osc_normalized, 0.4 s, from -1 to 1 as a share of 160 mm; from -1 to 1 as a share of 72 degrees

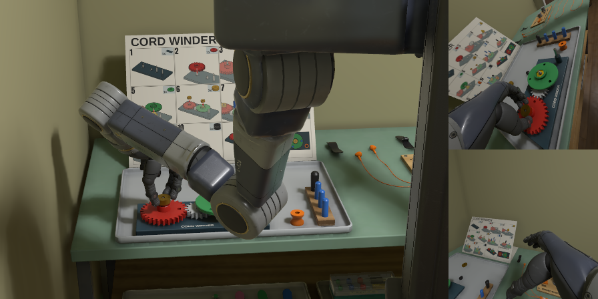R 567 -12 1089, 16 68 -72, 92 15 35, 96, tips 15 -12 123, 21 106 124, 4 106 125, -13 107 122, -28 104 102. L 443 459 861, 0 0 -100, -88 48 0, 25, tips 16 -28 124, 24 -68 125, 6 -68 125, -10 -41 56, -22 -42 51. Base. Camera -781 150 1499, 91 14 -40, 15 -99 -1

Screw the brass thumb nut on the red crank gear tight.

[0.000, 0.000, 0.000, 0.000, 0.000, 0.000, -1.00, 0.000, 0.000, 0.000, 0.000, 0.000, 0.000, 0.000, 0.000, 0.000, 0.000, 0.000, 0.000, 0.000, 0.000, 0.000, 0.001, 0.002, 0.002, 0.002, 0.000, 0.041, 0.36, 0.002, 0.009, 0.000, 0.000, -0.006, 0.001, 0.000, -0.011, 0.000, 0.001, 0.006, 0.038, 0.004, 0.013, 0.031, 0.000, 0.000, 0.000]
